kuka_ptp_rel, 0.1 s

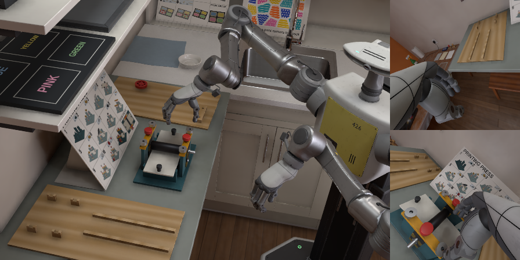R joints 95 102 -93 140 64 -76 93, 524 -409 189, 0 0 -100, 87 -49 0, 80, tips 11 4 134, 24 100 135, 6 101 135, -12 97 131. L joints 83 50 -64 140 62 -101 101, 526 58 183, 0 -1 -100, -100 2 0, 30, tips 15 -28 134, 25 -74 135, 7 -73 135, -11 -74 131. Torso joints 727. Base. Camera 1345 787 1235, -47 -64 -60, -83 56 6

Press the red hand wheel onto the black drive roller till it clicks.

R: PTP_REL {A1 -1.31, A2 2.61, A3 -0.03, A4 -1.37, A5 -0.10, A6 1.12, A7 -1.47}
R: GRIP(73.7)
R: SET_thumb({thumb_x 0.4, thumb_y 2.5, thumb_z 0.1})
R: SET_index({index_x 0.0, index_y -1.4, index_z 0.3})
R: SET_middle({middle_x 0.2, middle_y -1.3, middle_z 0.0})
R: SET_ring({ring_x 0.1, ring_y -2.2, ring_z -0.1})
